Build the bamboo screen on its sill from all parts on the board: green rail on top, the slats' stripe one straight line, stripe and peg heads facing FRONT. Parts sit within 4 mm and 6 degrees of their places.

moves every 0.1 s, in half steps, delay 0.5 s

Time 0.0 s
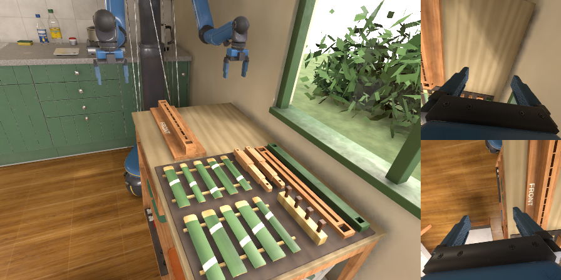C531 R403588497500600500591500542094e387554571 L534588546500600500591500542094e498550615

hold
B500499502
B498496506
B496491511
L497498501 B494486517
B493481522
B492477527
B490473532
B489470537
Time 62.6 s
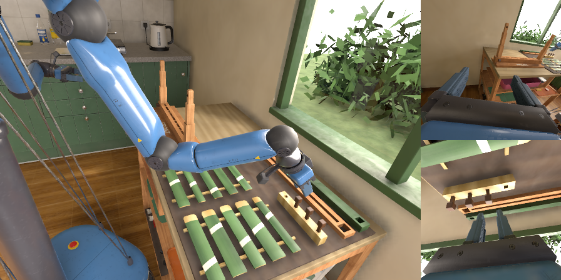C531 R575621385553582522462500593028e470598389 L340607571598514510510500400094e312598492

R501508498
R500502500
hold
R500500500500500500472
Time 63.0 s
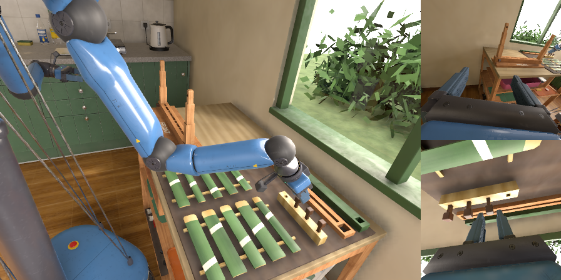C531 R575629385553582522462500593028e468599389 L340607571598514510510500400094e312598492

hold
hold
hold
hold
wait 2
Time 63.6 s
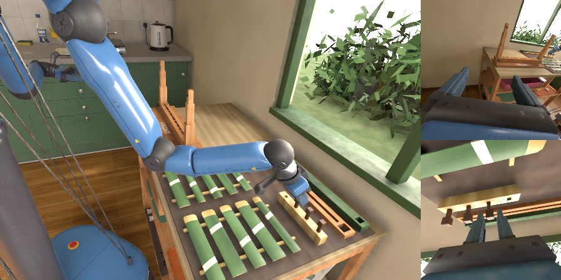C531 R575631385553582522462500593028e468600389 L340607571598514510510500400094e312598492

hold
R500492500
R500482500
R500468500
R497458501
R491458505494496499500
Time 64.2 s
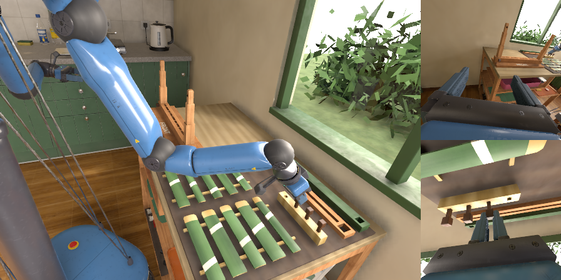C531 R575631385553582522462500593015e468600389 L340607571598514510510500400094e312598492

R483464508487492499500
R471474515479490497500
R460482521474486495500
R453490525471482496500
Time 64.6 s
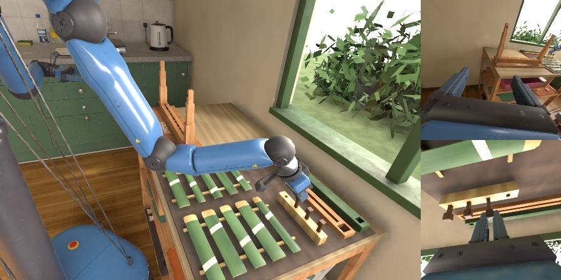C531 R575627385553582522462500593015e468599389 L340607571598514510510500400094e312598492

R450494528469482497500
R447496531469482497500
R443498533469480497500
R440500534470480499500
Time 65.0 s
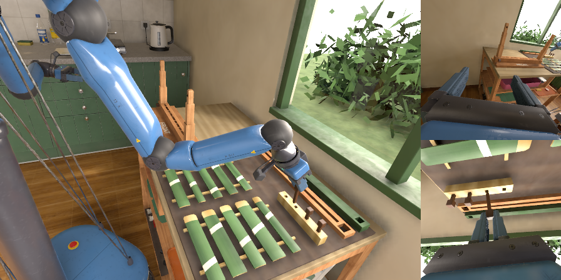C531 R571619387553583516458509590015e467600391 L340607571598514510510500400094e312598492

R439500534470480499500
R438500535470480499500
R436502539471480500500
R436502539471478502500
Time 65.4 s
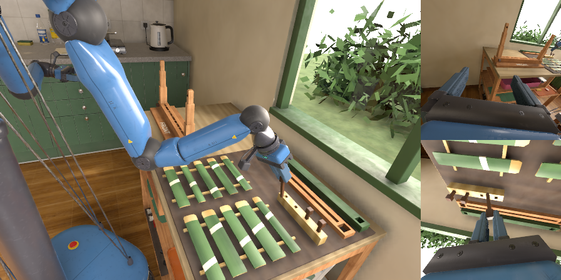C531 R560618393555584504447531579015e457605396 L340607571598514510510500400094e312598492

R434504538471476502500
R434504538473476501500
R434504538473476501500
R435504536475476502500
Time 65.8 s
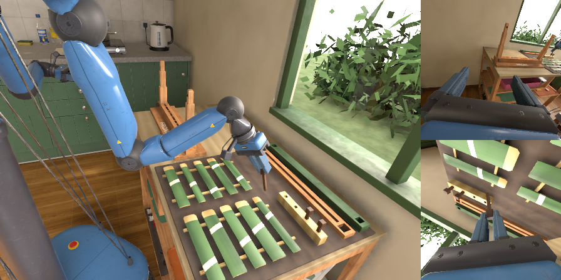C531 R546617401556582493436549560015e444609400 L340607571598514510510500400094e312598492

R435504536475474502500
R436504535475472502500
R439506534477472503500
R440506534477472503500
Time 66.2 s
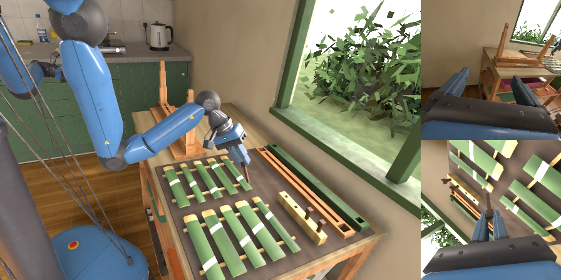C531 R532618410558580485427559535015e431610400 L340607571598514510510500400094e312598492

R441506533477472503500
R443506529478470501500
R446508528479470502500
R446508528479470502500
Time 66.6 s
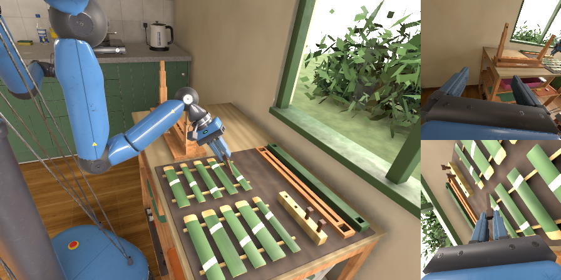C531 R517619418561577480423563508015e419610395 L340607571598514510510500400094e312598492

R446510526480470500500
R449510525480470500500
R452510524482468501500
R452512522483468499500
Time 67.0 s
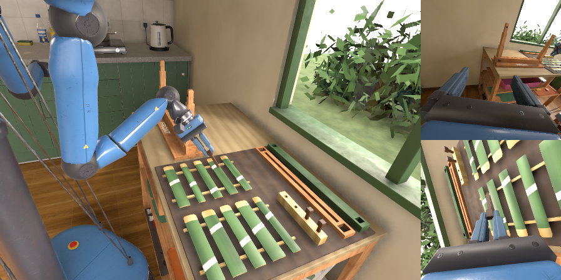C531 R503620425564574480423561479015e413609386 L340607571598514510510500400094e312598492

R453512520481468498500
R456514519481468498500
R458514520483468499500
R460516519483468499500
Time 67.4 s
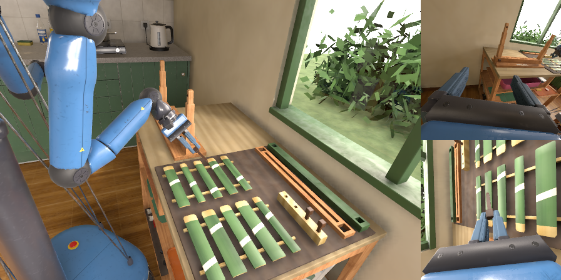C531 R491622431568571484432555452015e412607376 L340607571599514510510500400094e312598492

R463516518483468499500
R466516517484468497500
R466516517485468495500
R468518516483468494500
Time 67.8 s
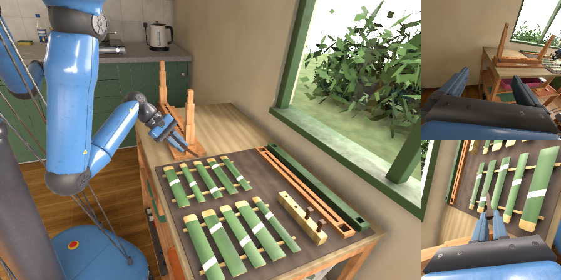C531 R481625436572568492447547430015e416604367 L340607571599514510510500400094e312598492

R473520516483468494500
R476518518485468495500
R478518519483468494500
R480518520484468493500
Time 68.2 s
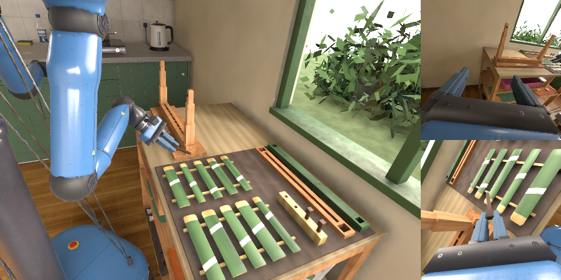C531 R472628440575566501468538413015e423602361 L340607571598514510510500400094e312598492

R485518519484468493500
R491516520484468491500
R495516522485470489500
R497514521485472489500
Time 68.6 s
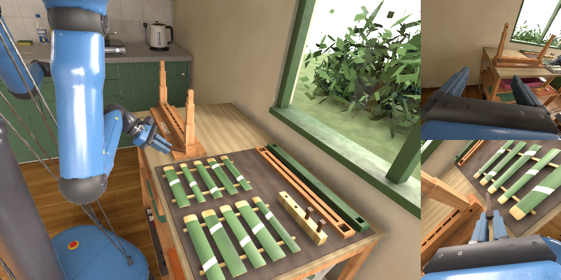C531 R466632444576564512492527404015e430601358 L340607571598514510510500400094e312598492

R500510520485476489500
R502506514491482491500
R503504508494488495500
R501502503
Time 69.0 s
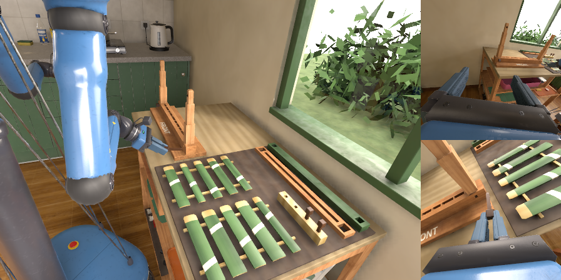C531 R463636448576561522518514403015e434600357 L340607571598514510510500400094e312598492

hold
hold
hold
R500500500502500496500
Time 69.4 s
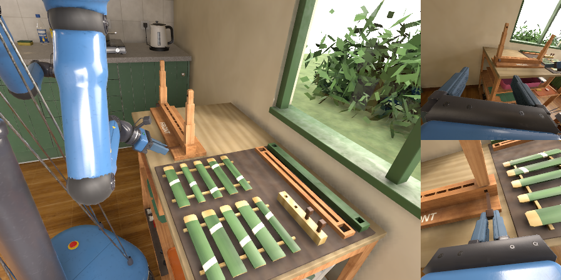C531 R463639453576557530536502407015e434600357 L340607571598514510510500400094e312598492

R502502501503500493500
R506502501502502495500
R510500502502502496500
R509500504
R509500504
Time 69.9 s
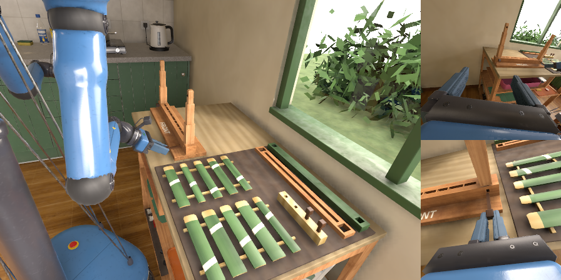C531 R463639453576557531538500408015e434600357 L340607571598514510510500400094e312598492

R511498505
R511498505
R509500504
R509498504
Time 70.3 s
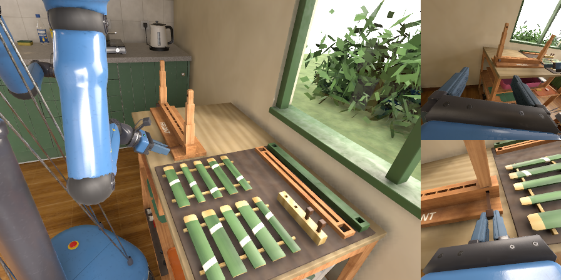C531 R464640453578554531537500407015e434600357 L340607571598514510510500400094e312598492

R512498503
R512498503
R509500504
R509500504
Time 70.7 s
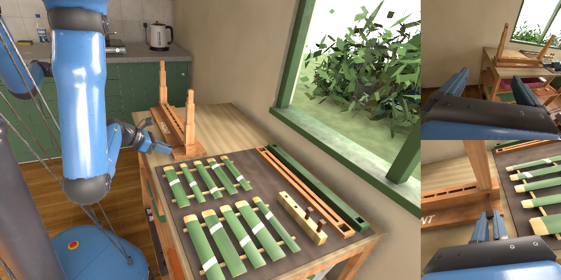C531 R466640454578554531537500407015e432600357 L340607571598514510510500400094e312598492

R511500505
R512500503
R510500502
R509498504
